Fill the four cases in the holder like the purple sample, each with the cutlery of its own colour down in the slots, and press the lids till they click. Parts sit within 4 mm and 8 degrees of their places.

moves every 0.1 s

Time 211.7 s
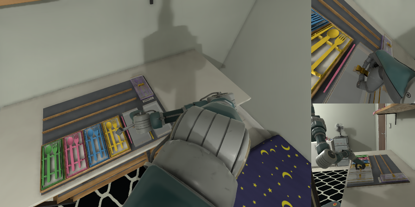C555 R471667330500600500457500590009t517527607i519558608m506544574r490540566l478540560e563604318 E444555

Ri500495501
Rt500502499i500500499
Rt500505498i500499498m500500498r500500498l501500498
Rm500500497r500500497
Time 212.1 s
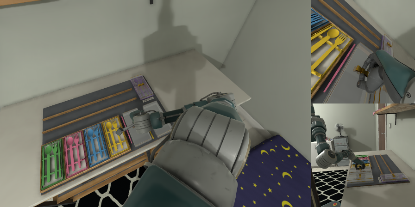C555 R471667330500600500457500590006t517529606i519557607m506544573r490540565l479540559e563605318 E444555

R500500499i500497499m500500497r500500497l501500497
R500497499m500500497r500500497
R499493499m500500497r500500497l500500498
R499488499m500500497r500500497l500500498
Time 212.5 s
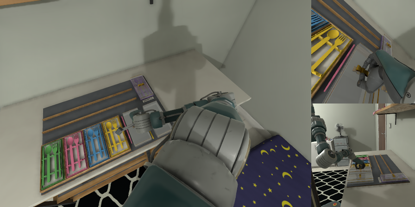C555 R471665330500600500457500590006t517530606i518558608m507544569r490540561l479540556e563604319 E444555

R499484499
R500481499i501496498m500500497r500501498l500501498
R500485499
R500492499
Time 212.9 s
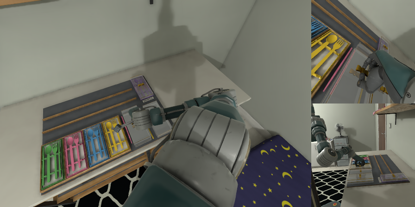C555 R471658330500600500457500590005t517530606i519558608m507544566r490541559l478541554e563602321 E444555

Rm500501499r499501499l500501498
hold
R500501499
R496499497
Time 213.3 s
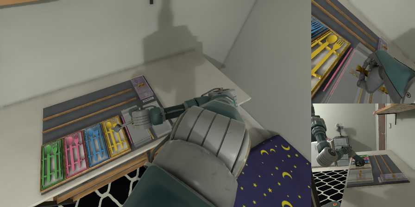C555 R471658330500600500457500590006t517530606i519558608m507545565r490541558l478542552e563601321 E444555

R489496494
R478495488
R466496483501500500500
R457498478
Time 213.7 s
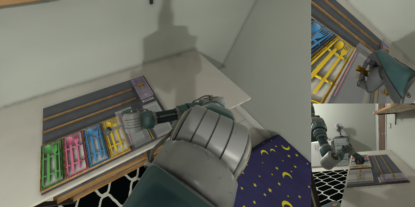C555 R461656325500600501457499590006t517530606i519558608m507545565r490541558l478542552e555610318 E444555

R450498475e447536488
R447498473501499501500e442531488
R445499472e440527485
R446500472e441522483
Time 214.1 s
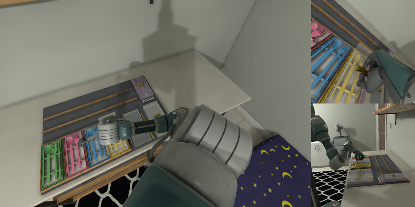C555 R440656315499600501456499590006t517530606i519558608m507545565r490541558l478542552e533624312 E444555

R446500472501500501500e441516482
R447501472e443511481
R447501472e444506480
R447502472e445502479
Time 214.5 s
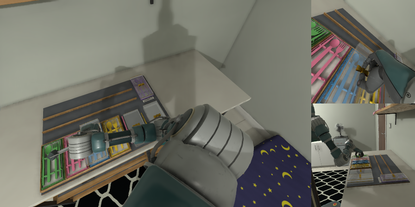C555 R418656304499600502456498590006t517530606i519558608m507545565r490541558l478542552e510629304 E444555

R446502473501500501500e447498478
R447503473e448495477
R447503472e450491476
R447504472501500501500e451488475
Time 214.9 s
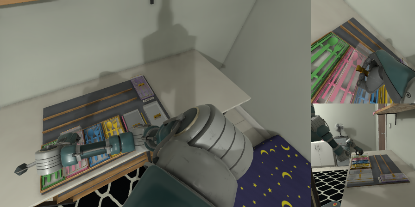C555 R396657293499600503457497590006t517530606i519558608m507545565r490541558l478542552e489627295 E444555

R447504472e450481480
R451505474501500502500e452474489
R457505478e456470495
R466506483e464473495
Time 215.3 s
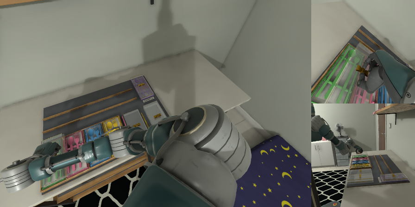C555 R377659284497600504457495590006t517530606i519558608m507545565r490541558l478542552e470618288 E444555

R475507487e472478496
R485506492e482485498
hold
R500501499
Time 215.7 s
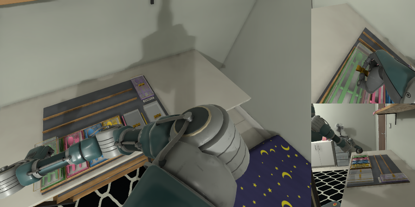C555 R371661281497600504457495590006t517530606i519558608m507545565r490541558l478542552e462612287 E444555

hold
hold
hold
R500504501500500501500
R500508503500501502500e499497505
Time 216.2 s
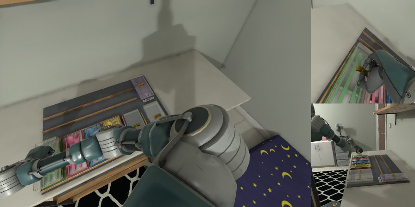C555 R371661282497600504457495590006t517530606i519558608m507545565r490541558l478542552e462612287 E444555

R500513503e497495507
R500514501e495493506
R500512499e496494504
R501508499e496494504
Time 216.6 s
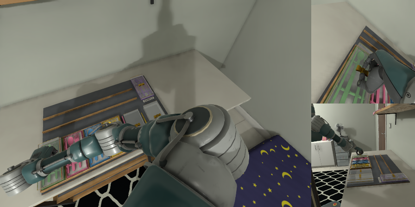C555 R371667282495600504457495590006t517530606i519558608m507545565r490541558l478542552e461610289 E444555

R501505499e497495504
R501504500e497495504
Re496495503
R500503499
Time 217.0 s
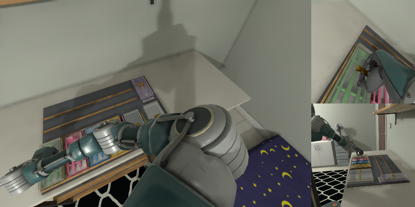C555 R371668282495600504457495590006t517531606i519558608m507545565r490541558l478542552e460609290 E444555

hold
hold
R500506499e497496503
R501509499e496495503
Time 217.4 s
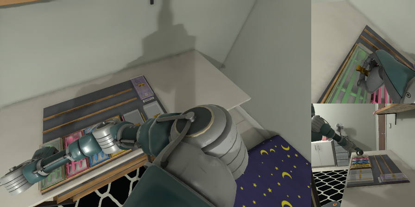C555 R371668282495600503457495590006t517531605i519558608m507545565r490541558l478542552e459608291 E444555

R501511500e497496502
R501513500e498497500
R501515500e497498500
R501516500e498498500
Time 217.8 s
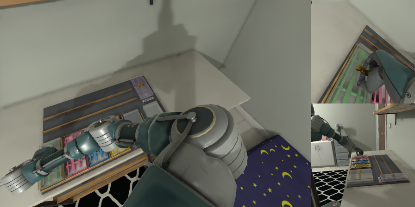C555 R370669283494600503457495590006t517531604i519559607m507545565r490541558l478542552e457606292 E444555

R501516500
R501515500
R501511500
R501507500e498497504
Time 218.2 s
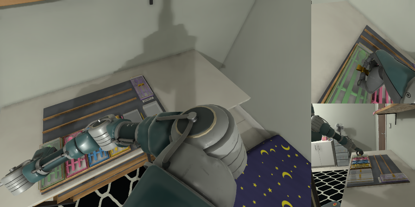C555 R370669283494600503457495590006t517531604i519559607m507545565r490541558l478542552e456606293 E444555

R501503500501500499500e497494506
R501501500e497493506
R501501500
hold
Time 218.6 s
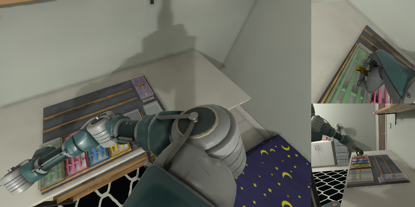C555 R371668282495600504457495590006t517531605i519558608m507545565r490541558l478542552e457603294 E444555

R501501499
hold
Ri500497499r500501500
Ri500499500
Rt500499500i500501500r500499500
Rt500498500r500499500
Rt500497501i500502500
Rt500497501i500503500
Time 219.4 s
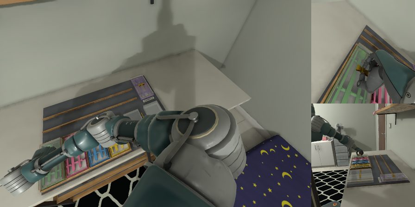C555 R371668282495600504457494590008t517530605i519560608m507545565r490541558l478542552e457603294 E444555

Rt499494501i499507500m500500501r500500501l500499501
Rt499493501i499507500m500499505r500499504l501498503
Rt499493501m500499507l501498503
Rt500494502m500499506l501499505
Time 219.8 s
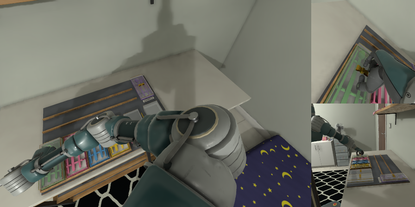C555 R371668282495600504457494590017t516524605i518567608m507544571r490540561l479539555e457603294 E444555

R501500499m500500504r500500502
R502494499r500500502l500500503
R505486500m500500502r500500502l500500502e500492513
R517481502499500500500t500502500r500500502e507492525
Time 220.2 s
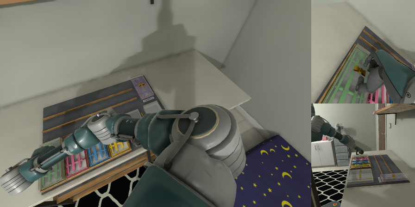C555 R372665282495600504457494590020t517520607i518568608m507544574r490540564l479539558e458602296 E444555

R532482504498500499500t500505500r500500502e515493535
R546486505497500498500t501505500r500500502e524498540
R553489506497500497500e530501540
R557494507497500497500e535504537
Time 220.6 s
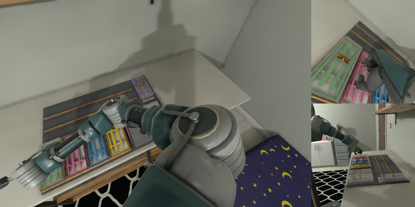C555 R391658285498600500457499590015t518526607i518568608m507544574r490540566l479539559e466602311 E444555

R557497507497500497500e537504533
R558499506496500497500e539503530
R558500506496500497500e540502528
R558502506497500497500e541501526
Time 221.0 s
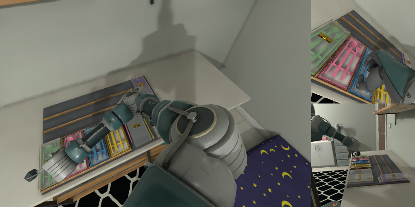C555 R414657287500600495457505590015t518526607i518568608m507544574r490540566l479539559e482604323 E444555

R557503506497499497500e542500524
R557504506496499497500e544498522
R557504506496500497500e545495521
R557505506497500497500e546493518
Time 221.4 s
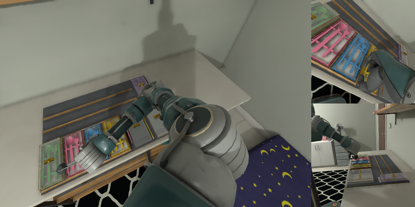C555 R437658290504599490457511590015t518526607i518568608m507544574r490540566l479539559e500603332 E444555

R556506506497500498500e547490516
R556507506497500498500e549487515
R555508505497500497500e550486513
R549508504497500497500e548488508
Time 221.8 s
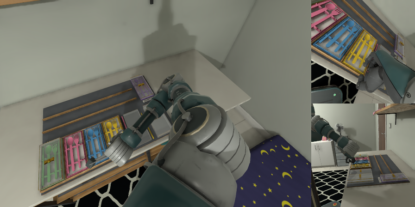C555 R460661293507599486457516589015t518526607i518568608m507544574r490540566l479539559e519600338 E444555

R541508504497500498500
R531509503
R521509502499500499500
R510506500
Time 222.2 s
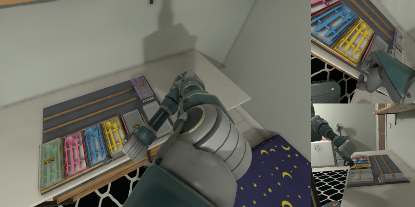C555 R470663294508598483457518588015t518526607i518568608m507544574r490540566l479539559e532596339 E444555

R504503499
hold
hold
R500503499t499497500i499504500
R500506498t498491500i498509500
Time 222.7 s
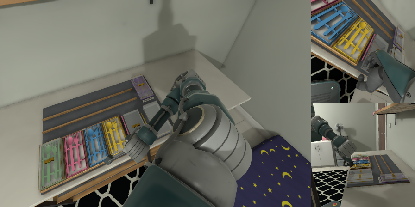C555 R472664294508598483457519588016t517525607i517569608m507544574r490540566l479539559e533596339 E444555

R500508498t497486506i498514506
R500508498t498485512i498516514
R500510499t499487515i499513516
R500512499t502492510
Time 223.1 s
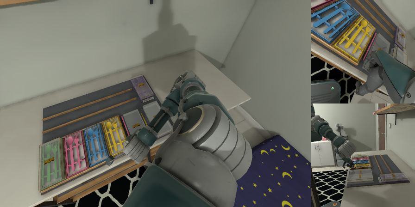C555 R472667294509598483457519588040t515510617i515586619m507544574r490540566l479539559e533597338 E444555

R500510499t502496505
R500507499
R499504501t500499501
R498502504t499499500
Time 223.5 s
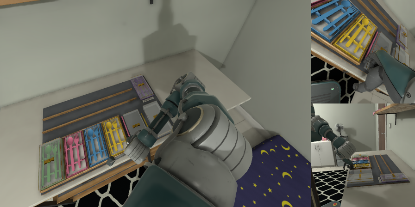C555 R471670294508598483457519588048t517504625i514589626m507544574r490540566l479539559e533598338 E444555

R496502509t498500500
R493501514i501503499
R491501518
R490501519i500505499e501487507
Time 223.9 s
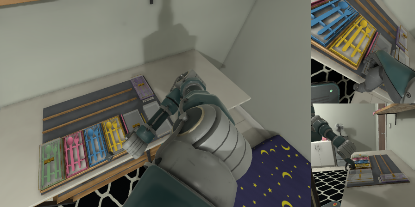C555 R469670298508598483457519588047t515503624i515588625m507544574r490540566l479539559e533596339 E444555

R490501519i500505500e500487507
R491501519
R491501519
R491501519
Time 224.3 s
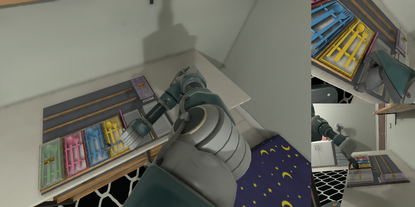C555 R465670307508598483457519588048t515503624i515589626m507544574r490540566l479539559e533592341 E444555

R491501519
R491501518
R494501511i499504499
hold
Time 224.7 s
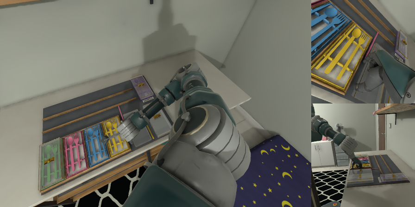C555 R462670314509598483457519588048t515504624i515590625m507544574r490540566l479539559e533590342 E444555

R501500498
R501499496i500502500
R501494496i500500501
R501489496i500497501
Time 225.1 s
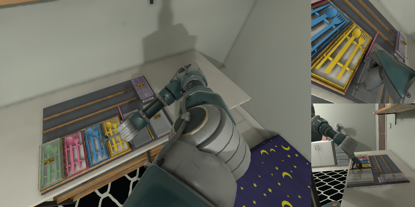C555 R462670314509598483457519588050t515504624i515594625m507544574r490540566l479539559e533589342 E444555

R501484498
R500483498
R500488499
hold
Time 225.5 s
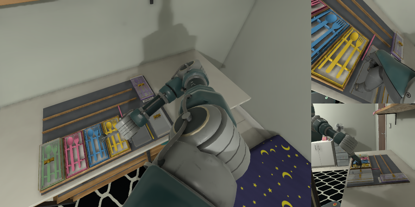C555 R462663313508598483457519588049t515504624i515591626m507544574r490540566l479539559e534587343 E444555

hold
hold
R498500504501507500500t501502497i501496495
R496499510502513501500t501508490i501491486e495498502
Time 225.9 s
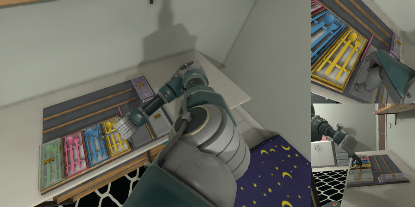C555 R461663314507598484462518591044t515506623i515586623m507544574r490540566l479539559e534587343 E444555

R494499514503517501500t501511483i501489483
R493500515503519501500t501509486i501491488
R493502515503520500500t500510491i501490495
R494502515503519500500t501510497i501490499
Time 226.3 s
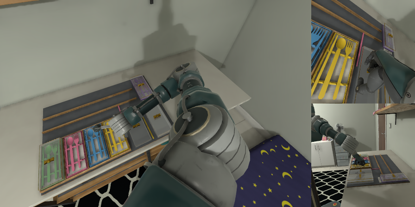C555 R459663321502599486487514598023t516519607i517572608m507544574r490540566l479539559e530589342 E444555

R493502515503519500500t501511499i501488500
R493502515503519500500t501508500i501493500
R493503515504519500500t501505500i501495500
R493503515504519500500t500504500i500497500
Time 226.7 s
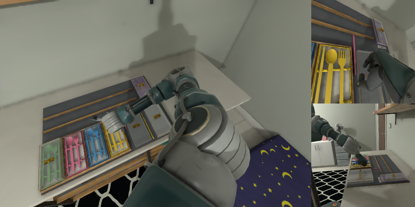C555 R456664328499600490514510599009t518529607i518563608m507544574r490540566l479539559e526593341 E444555

R493503515503519499500t499497500i500498499e485504498
R493503515503519499500t500498499i501495498m500500497r500501498l500500498e485503499
R492503515503520499500t500502500i500499500m499500500r500501500l500500501
R492504514503520499500r500500501l500500501
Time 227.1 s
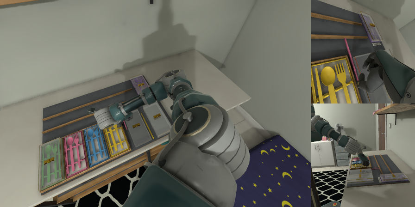C555 R453665335498600494541506591007t517530606i518560607m506543573r490541565l478539559e519596340 E444555

R493503515503519499500t500504500m500500502
R493503515503519498500t500501499i500498499m501500500r500500499l501500500
R493504515503519498500t500501500i500500501r500500499
R492504515503519498500i500501500
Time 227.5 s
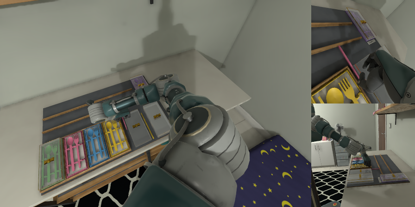C555 R450666341499600498564502577004t517532606i518560608m507543574r490540566l479539559e513599337 E444555

R492504516503519498500i500501500m499500500r500500501
R492504516502519498500
R492505516502519498500e479501495
R492505515502519498500e478500495
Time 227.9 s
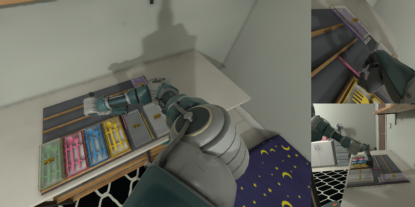C555 R447668349502600501582497557004t517533606i518561608m506543574r490540566l479539560e505601335 E444555

R493506514502517498500e478500494
R494506512502515498500
R497504507501509499500
hold
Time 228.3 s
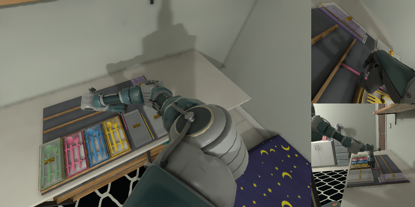C555 R445670353505600502591495542004t517533606i518561608m506543574r490540566l479539560e497602332 E444555

hold
hold
R500508497
R499515496
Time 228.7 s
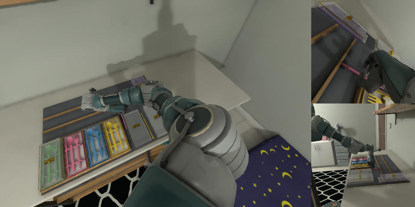C555 R445672353505600502591495542004t517533606i518561608m506543574r490540566l479539560e497602332 E444555

R499519496
R500517497
R501512498
R500507499
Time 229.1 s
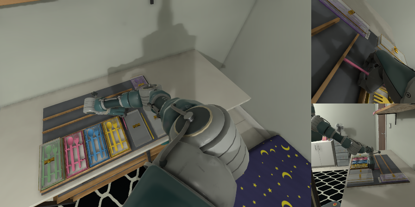C555 R445677352505600502591495542004t517533606i518561608m506543574r490540566l479539560e496605329 E444555

hold
hold
Rt500502501i500498501
Rt500504501i500496501
hold
